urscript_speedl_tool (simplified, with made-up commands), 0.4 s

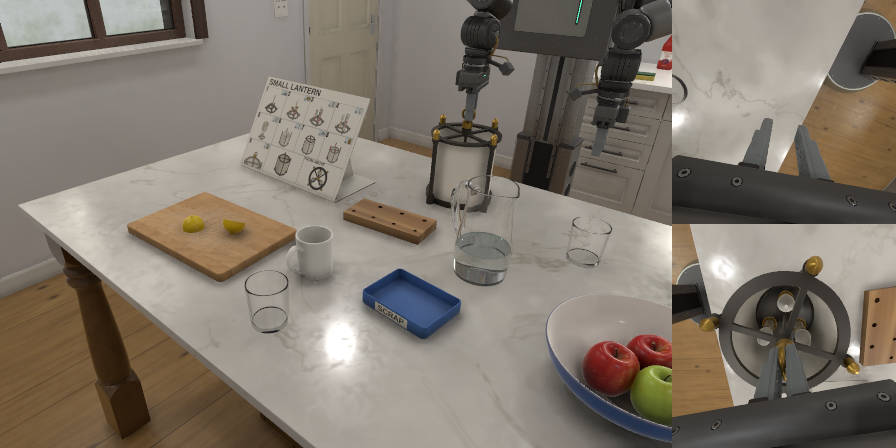R 356 385 1290, 1 100 0, -52 0 -86, 7. L 663 441 1187, 0 100 1, 54 -1 84, 28. Base. Camera 622, 0 48 87, 100 0 0

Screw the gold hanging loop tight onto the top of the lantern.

right: speedl(in_tool([0.001, 0.000, 0.000, -0.01, 0.00, 2.00]), a=5)
right: rq_move(255)
left: speedl(in_tool([0.000, 0.000, 0.000, 0.00, 0.00, 0.00]), a=5)
left: rq_move(190)
set_base([0.000, 0.000, 0.000])
